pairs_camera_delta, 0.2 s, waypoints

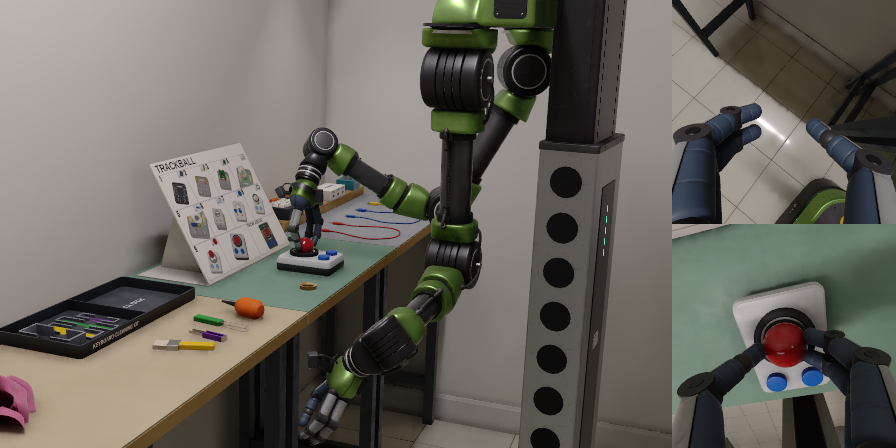R -76 43 2117, -2 97 22, 47 -19 86, 36, tips 0 -26 144, 12 27 146, -12 26 146. L -51 372 1606, -58 81 7, -20 -22 95, 44, tips 0 31 145, 12 -30 147, -12 -30 146. Base. Camera 1379, 2 -97 -22

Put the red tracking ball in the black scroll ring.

R: position x=-1 y=+6 z=+1 rotation rx=-0.1 ry=+0.0 rz=+0.1 grip=-14 thumb thumb_x=+0 thumb_y=+6 thumb_z=-1 index index_x=+0 index_y=-6 index_z=-1 middle middle_x=+0 middle_y=-5 middle_z=-1 | L: grip=+1 thumb thumb_x=+0 thumb_y=+0 thumb_z=+0 index index_x=+0 index_y=+0 index_z=+0 middle middle_x=+0 middle_y=+0 middle_z=+0 | base forward=+0 left=+0 turn_left=+0.0
